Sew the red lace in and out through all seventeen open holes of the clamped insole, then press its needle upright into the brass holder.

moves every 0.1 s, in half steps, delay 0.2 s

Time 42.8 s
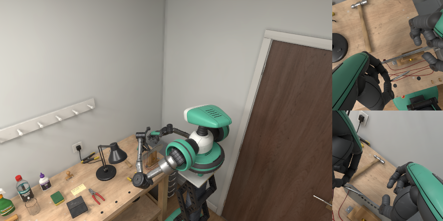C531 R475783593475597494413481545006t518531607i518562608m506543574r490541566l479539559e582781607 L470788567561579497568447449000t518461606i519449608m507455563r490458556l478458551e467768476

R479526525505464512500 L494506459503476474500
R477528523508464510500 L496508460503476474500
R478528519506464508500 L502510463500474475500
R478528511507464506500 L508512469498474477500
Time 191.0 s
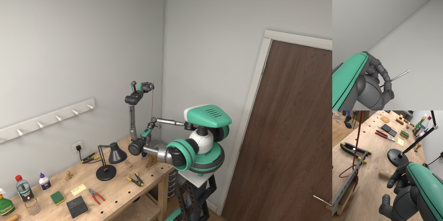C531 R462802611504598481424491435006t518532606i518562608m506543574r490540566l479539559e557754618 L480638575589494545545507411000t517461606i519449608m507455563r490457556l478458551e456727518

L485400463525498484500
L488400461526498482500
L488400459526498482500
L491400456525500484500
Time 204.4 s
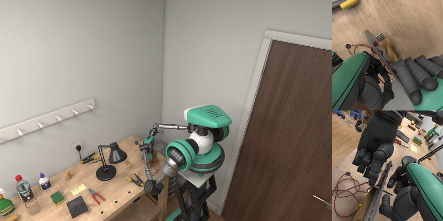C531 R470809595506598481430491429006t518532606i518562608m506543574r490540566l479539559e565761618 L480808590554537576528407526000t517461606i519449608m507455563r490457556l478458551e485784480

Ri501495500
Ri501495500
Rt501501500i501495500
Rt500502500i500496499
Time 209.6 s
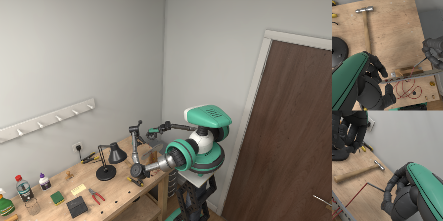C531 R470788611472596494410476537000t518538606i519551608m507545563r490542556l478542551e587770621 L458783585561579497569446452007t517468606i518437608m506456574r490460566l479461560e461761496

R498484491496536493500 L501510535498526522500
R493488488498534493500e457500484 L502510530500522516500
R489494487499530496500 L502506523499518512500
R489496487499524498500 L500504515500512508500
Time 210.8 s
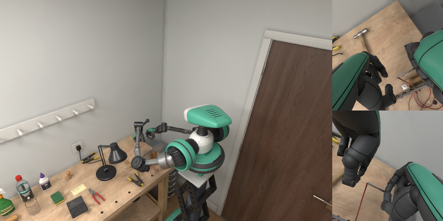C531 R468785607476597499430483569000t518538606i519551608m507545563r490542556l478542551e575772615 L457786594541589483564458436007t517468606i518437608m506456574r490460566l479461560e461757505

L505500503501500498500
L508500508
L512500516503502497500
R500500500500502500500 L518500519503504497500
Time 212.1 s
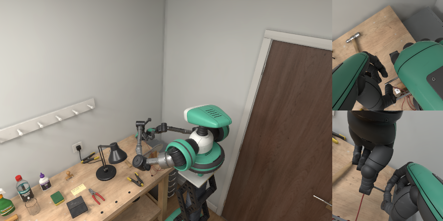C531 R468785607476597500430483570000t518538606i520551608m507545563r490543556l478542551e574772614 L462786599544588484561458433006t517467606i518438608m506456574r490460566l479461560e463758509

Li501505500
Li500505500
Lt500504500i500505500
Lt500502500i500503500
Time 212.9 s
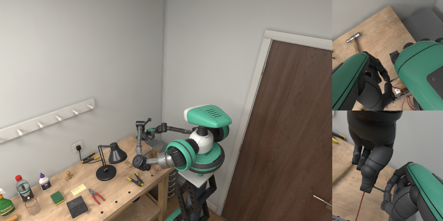C531 R468785607476597500430483570000t518538606i520551608m507545563r490543556l478542551e574772614 L462786599544588484561458433000t518463605i519448607m506456573r490459565l479461559e463758509

Lt501492496i502508496m500500499r500500499l500500499
Lt502486492i503513491m500500497r500500497l500500497
Lt502484491i503514490m500500497
Lt502483490i504515489m500500497r500500497l501499497
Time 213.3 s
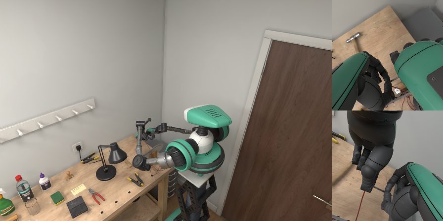C531 R468785607476597500430483570000t518538606i520551608m507545563r490543556l478542551e574772614 L462786599544588484561458433000t518463606i519449607m506456572r490460564l479461558e463758509

Rt501511494i502490493 Lm500500497r500500497
Rt500503499i500497499 Lm500500497l501499498
Rt500499500i500501500 Lm500500497r500500497l500500498
Rt500498500
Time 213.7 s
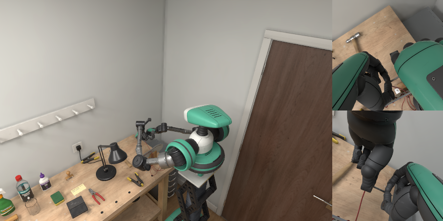C531 R468785607476597500430483570000t517538606i519551608m507545563r490543556l478542551e574772614 L462786599544588484561458433000t518462606i519449608m507456568r490460560l479460555e463758509

Rt500497500i500502500 Lm500500497r500499497l500500498
Rt500497500i500503500
Rt500494500i499509500m500499503r500499502l500499501
Rt500489500i499513499m500500506r500498504l501498504 Lm500499498r499499499l500499499
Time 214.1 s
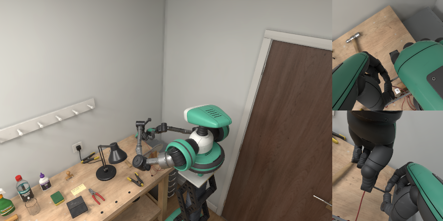C531 R468785607476597500430483570000t517535606i519553609m507545563r490543556l478542551e574772614 L462786599544588484561458433000t518462606i519449608m507456565r491459557l479460552e463758509

Rt499485500i498516499m500499507r500499503l500499503
Rt498485502i497517499m500500506r500499506l501498505
Rt497485510i497517507m500500505l500500503 Li504516488r500498499l500499499
Rt498485515i498517515r500499505l500500503
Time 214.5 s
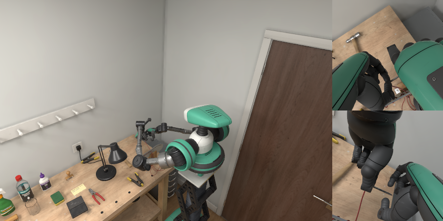C531 R468785607476597500430483570019t517522606i518569608m507544570r490541560l478541554e574772614 L462786599544588484561458433000t518462606i519449608m507455563r490458556l478459551e463758509

Rt501486514i500510515r500500502l500500502
Rt501493508r500500502
Rt501498503i500502503
Rt501500501l501500501
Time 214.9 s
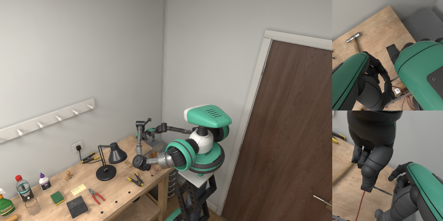C531 R468785607476597500430483570048t515503623i515589624m507544574r490540565l478540558e574772614 L462786599544588484561458433000t518462606i519449608m507455563r490457556l478458550e463758509

Rt501500500
Rt499500499l501499501
R504498501
R512494508t499500500
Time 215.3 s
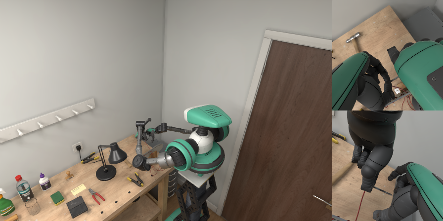C531 R468785607476597500430483570049t516503625i515591625m507544574r490540566l479540559e574772614 L462786599544588484561458433000t518462606i519449608m507455563r490457556l478458550e463758509

R521492516 L500496500502498499500
R531488523496502499500 L497486503505496497500
R537486524492506500500 L495472505508494494500
R535488516483512502500 L493456511513490491500
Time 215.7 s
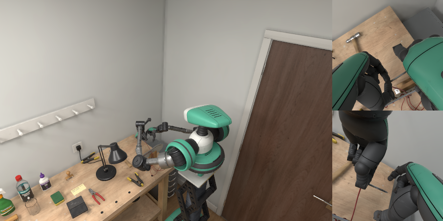C531 R472783610476597499431484570049t515503624i515591625m507544574r490540566l479539560e578772616 L462785600545588486561458433000t518462606i519449608m507455563r490457556l478458550e463758509

R531492508477516502500 L494442515518488488500
R527494499471520500500 L495432519520486487500
R522496496468522502500 L498428522521484485500
R521498491468524502500 L500424525521484483500
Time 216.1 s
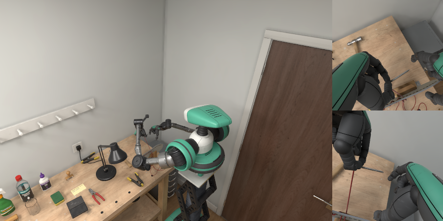C531 R478782612474596489437492578049t515503624i515591625m507544574r490540566l479539560e582773616 L461776602551586497563460433000t518462606i519449608m507455563r490457556l478458550e462758509

R522498494468524502500 L503422528523484483500e497488510
R523498492466522501500 L503422528523484483500
R521500491466522501500 L505420526521486483500
R520504489466522501500 L506418524521486483500
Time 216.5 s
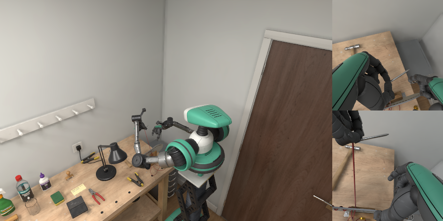C531 R483781610469590469453513587049t515503624i515591625m507544574r490540566l479539560e584777613 L462758609561577519567464435000t518462606i519449608m507455563r490457556l478458550e462755511

R520504487468522502500e513518483 L506416524521486483500
R519506484466522503500e513518481 L506416522521488485500
R518508486466522501500 L507414521521488485500
R518508486466522501500 L507414519521488485500
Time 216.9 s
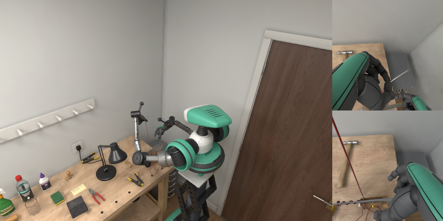C531 R487782606461580454467534588049t515503624i515591625m507544574r490540566l479539560e587781608 L463740615567566536569465436000t518462606i519449608m507455563r490457556l478458550e462752516

R519508484468522502500 L507412519520490487500
R519508484468522502500 L506414516520490489500
R517508484466522501500 L507412514520490489500
R517508484466522501500 L505410514520490489500
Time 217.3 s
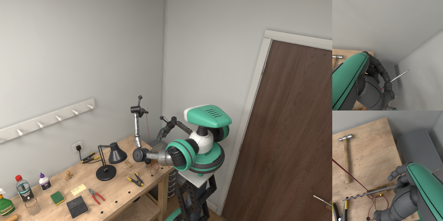C531 R490783603452567444480554582049t515503624i515591625m507544574r490540566l479539560e589785602 L464722620569553550570468437000t518462606i519449608m507455563r490457556l478458550e462748520

R517510484466522501500 L503410511521490491500
R512512487467522499500 L502410509521488493500
R506514487467524499500e515510481 L501412504519488493500
R501518490469524500500e519506491 L496412501519490493500
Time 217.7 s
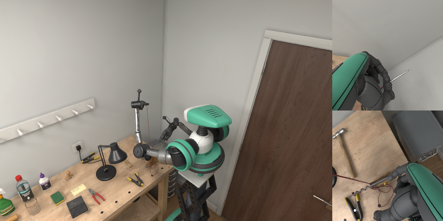C531 R493784600442552438491572569049t515503624i515591625m507544574r490540566l479539560e592789594 L465703623568540561573472438000t518462606i519449608m507455563r490457556l478458550e463743525

R496522493469524500500e513508481 L491412495518490495500
R493524494467522499500e510508478 L488410491518490495500
R491522494467524499500e516504488 L487410486516490494500
R491522494469524500500e514506485 L486412484516490494500
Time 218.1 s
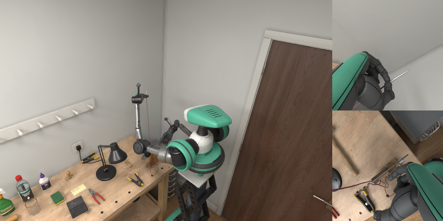C531 R492788598431538438502586551049t515503624i515591625m507544574r490540566l479539560e595791591 L463684622564529571576476440000t518462606i519449608m507455563r490457556l478458550e462736527

R491522494468524502500e518504488 L488412484518490496500
R491524494468524502500e518506488 L490412483518490496500
R492522492469522500500e513506483 L492410483518490495500
R490524491471520500500e512504487 L494412484518490495500e497456497
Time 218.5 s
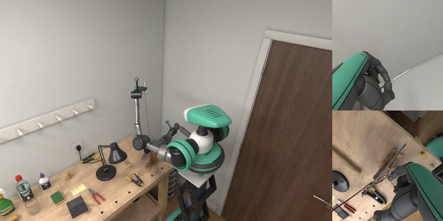C531 R489792597421524444508595529049t515503624i515591625m507544574r490540566l479539560e598792589 L460665619560518578580481443000t518462606i519449608m507455563r490457556l478458550e462728529

R486522492477518500500e512500495 L492410483518490495500e491448487
R481524495485512500500e501500496 L490412483516488496500e493448486
R474522495492506500500e490500497 L490412483516488494500e501450496
R467520493496502501500e485498510 L493412481518488495500
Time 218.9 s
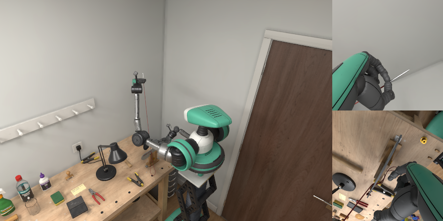C531 R486797596414515451511599511049t515503624i515591625m507544574r490540566l479539560e600792587 L458646616555506584583484447000t518462606i519449608m507455563r490457556l478458550e461717528

R462516488e482494520 L493412481518488495500
R463510482e481496516 L489414480517488492500
R468504475e481494516 L485414477517488490500
R471502469e486494515 L482416474517486490500e504448485
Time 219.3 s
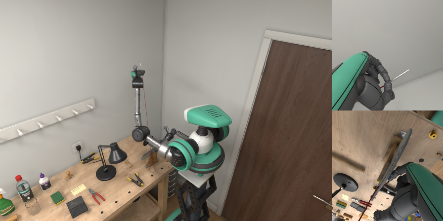C531 R479800593414514451511599509049t515503624i515591625m507544574r490540566l479539560e596791589 L456628613547494588587487452000t518462606i519449608m507455563r490457556l478458550e463707528

R478498467e488496507 L483416472517486490500e504446478
R489498466 L485414471517486490500
R498496468 L493414473519484493500
R505496474 L499414475518484495500e521448491
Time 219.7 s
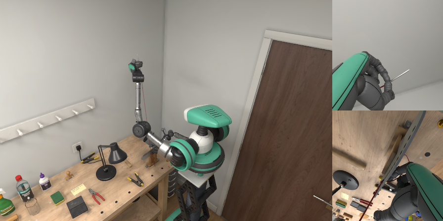C531 R474800587414514451511599509049t515503624i515591625m507544574r490540566l479539560e593791590 L452610607538480590590486459000t518462606i519449608m507455563r490457556l478458550e464696525

R510496480 L502416476519484497500e518446480
L500416471521484498500e519448482
R503502497 L498418468522484496500e525454490
R502504501 L496424468521486498500
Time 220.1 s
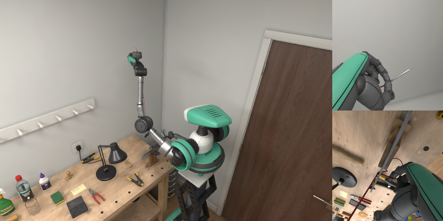C531 R475800583414514451511599509049t515503624i515591625m507544574r490540566l479539560e594791589 L451594603529469590593488466000t518462606i519449608m507455563r490457556l478458550e468688523

R507510506 L496432470521486499500
R517518515 L495442472519486499500
R529520524 L498450477517488498500
R543518534 L498462483515492500500
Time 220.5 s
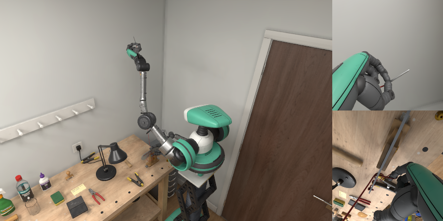C531 R476801583414514451511599509049t515503624i515591625m507544574r490540566l479539560e595791589 L450578596519455587596492474000t518462606i519449608m507455563r490457556l478458550e473679521

R548508538502498501500 L499474489510494501500
R544490530502492499500 L500486494
R534470513505486495500
R522450494508478494500
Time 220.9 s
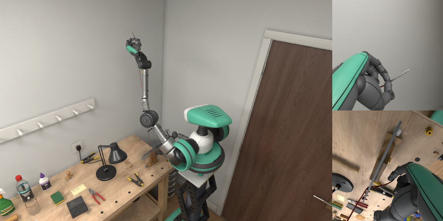C531 R485804590414514451511599510049t515503624i515591625m507544574r490540566l479539560e603791590 L450571593515448584598494479000t518462606i519449608m507455563r490457556l478458550e476675521

R512438480510472492500 L498500499
R507438475510472492500
R504448476510476494500
R503464482505484497500
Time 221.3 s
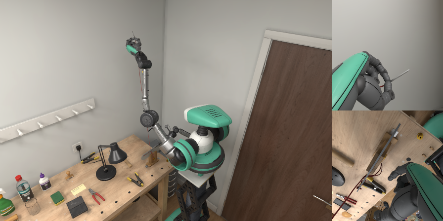C531 R490793587425522437513597519049t515503624i515591625m507544574r490540566l479539560e600788598 L449570592514448584598494479000t518462606i519449608m507455563r490457556l478458550e477674521

R501478490502490499500
hold
R501496498
hold
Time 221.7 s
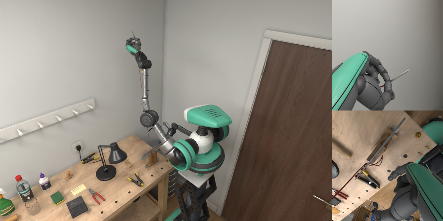C531 R490788585431525432513596523049t515503624i515591625m507544574r490540566l479539560e597786601 L449570593514448584598494479000t518462606i519449608m507455563r490457556l478458550e477674521

hold
hold
hold
hold
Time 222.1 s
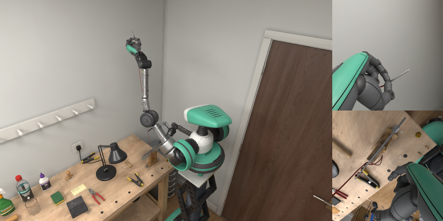C531 R490788584431525432513597523049t515503624i515591625m507544574r490540566l479539560e597786601 L449570593514448584598494479000t518462606i519449608m507455563r490457556l478458550e477674521

hold
hold
hold
Rt500501499i500496495 L501508504498502499500
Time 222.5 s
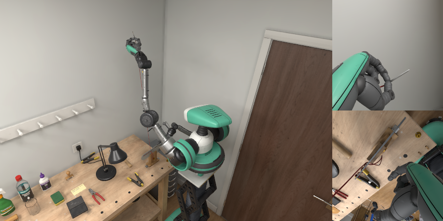C531 R490788584431525432513597523049t515503624i515591625m507544574r490540566l479539560e597786601 L449570593514448584598494479000t518462606i519449608m507455563r490457556l478458550e477674521

Rt500506493i500490486 L502520509494504500500
Rt501511485i501489484 L503542519485508500500
Rt501510484i502490488 L504560530479512501500
Rt501509489i502490495 L502580538475516501500
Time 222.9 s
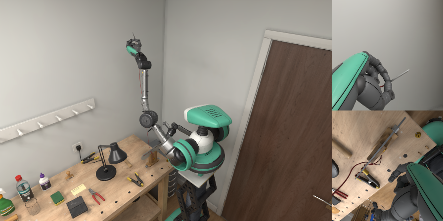C531 R490788584431525432513597523036t516511617i515580612m507544574r490540566l479539560e597786601 L450575595517452586597493477000t518462606i519449608m507455563r490457556l478458550e475677521

Rt501511495i501490499 L504594540472520503500e465548501
Rt501510498i501489500 L502602540472520503500
Rt501510499i501495500 L503604536474520505500
Rt500506500i500496500 L506604533479522509500
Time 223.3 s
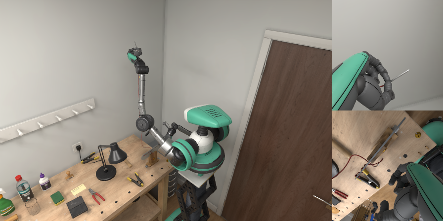C531 R490788585431525432513597523017t517524606i517567608m507544574r490540566l479539560e597787601 L451594603528468591594488467000t518462606i519449608m507455563r490457556l478458550e468687522

Rt500504500i500498500 L508604531484522514500
Rt499496500i500497500 L514604531490522522500
Rt500502498i501492497m500500498r500500498l500500498 L518602532493522527500
Rt500502500i500499500m499500501r499500500l500501500 L517602529496524530500e477578492
